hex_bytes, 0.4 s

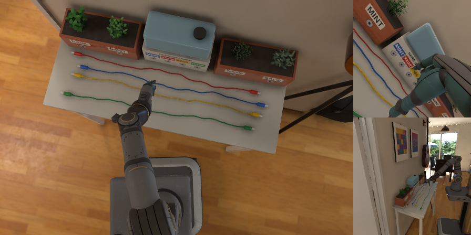R -70 985 216, 22 97 13, 19 -17 97, 61, tips 13 -11 103, 13 89 104, 5 37 63. Base. Camera 1138, 2 99 14, 100 -2 0

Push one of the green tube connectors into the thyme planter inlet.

9336808B487550C5873FA800800800800800800800800800800800800
